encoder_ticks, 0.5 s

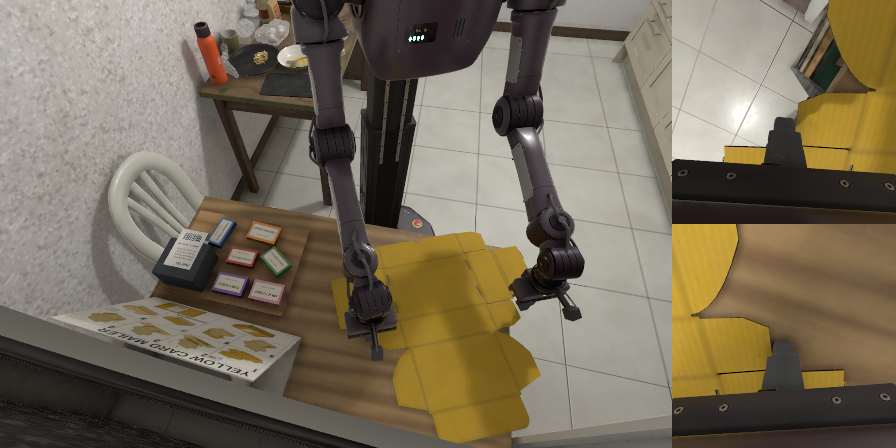R joints 21 1 -1 59 -5 -76 6, 560 -221 18, 6 0 -100, -1 -100 0, 0. L joints 21 -2 -6 58 -1 -75 7, 561 176 18, 6 0 -100, -1 -100 0, 0. Torso joints 908. Base. Camera 804 -309 906, -55 6 -83, 18 98 -5
2283,2059,2037,2715,1987,1186,2118,0,2288,2030,1977,2707,2036,1189,2126,0,908,0,0,2048

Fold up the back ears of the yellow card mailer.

2283,2052,2026,2723,1995,1174,2124,0,2289,2024,1964,2713,2044,1180,2133,0,908,0,0,2048
